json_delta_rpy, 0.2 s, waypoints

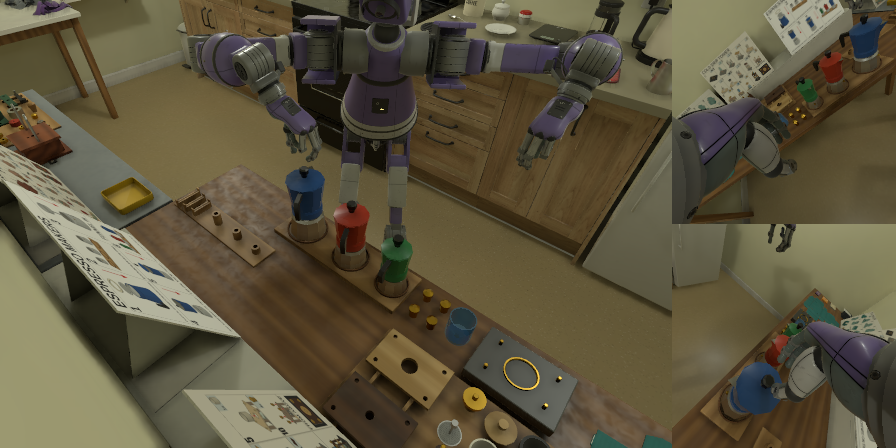R 448 -185 279, 0 0 -100, 44 90 0, 34, tips 15 22 124, 24 71 125, 6 71 125, -10 40 66. L 459 340 304, 0 0 -100, -77 64 0, 34, tips 15 -22 124, 24 -71 125, 6 -72 126, -10 -40 66. Base. Camera 1257 -23 832, -71 -7 -70, -10 100 0

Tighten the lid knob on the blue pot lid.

{"right": {"position": {"x": 0.3, "y": 0.1, "z": -0.1}, "rotation": {"roll": -0.2, "pitch": 0.3, "yaw": 0.1}, "thumb": {"thumb_x": 0.1, "thumb_y": -0.2, "thumb_z": 0.0}, "index": {"index_x": 0.0, "index_y": -0.6, "index_z": 0.0}, "middle": {"middle_x": 0.0, "middle_y": -0.2, "middle_z": 0.0}, "ring": {"ring_x": 0.0, "ring_y": 0.0, "ring_z": 0.1}}, "left": {"position": {"x": 0.2, "y": 0.0, "z": -0.1}, "thumb": {"thumb_x": 0.3, "thumb_y": 0.8, "thumb_z": 0.0}, "index": {"index_x": 0.0, "index_y": 0.4, "index_z": 0.0}, "ring": {"ring_x": 0.0, "ring_y": 0.3, "ring_z": -0.8}}}
